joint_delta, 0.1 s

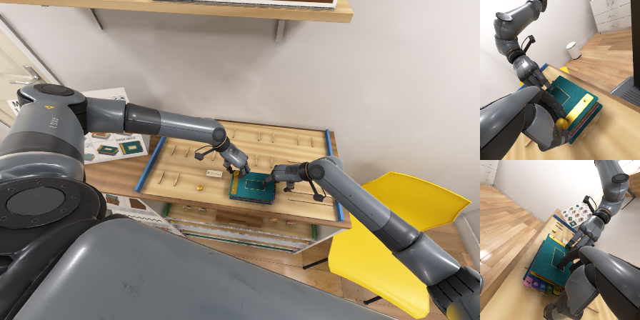R joints 26 39 -51 102 77 -53 -49, 456 -11 59, 0 15 -99, -1 99 15, 47, tips 17 3 123, 27 89 125, 6 44 75, -13 40 67. L joints 56 67 -85 108 108 -37 -60, 456 155 70, -1 1 -100, 5 100 1, 23, tips 17 -27 124, 25 -67 125, 6 -66 125, -13 -41 62. Torso joints 822. Base. Head 19 56. Camera 115 23 705, 53 18 -83, 32 -95 0

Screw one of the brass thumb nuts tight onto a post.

R502499494497489499507498t500500499i499496500m500500500r500500500 L534540405571326651781501t500500500i500500500m500499500r500501504 T499 B500500500 E501500
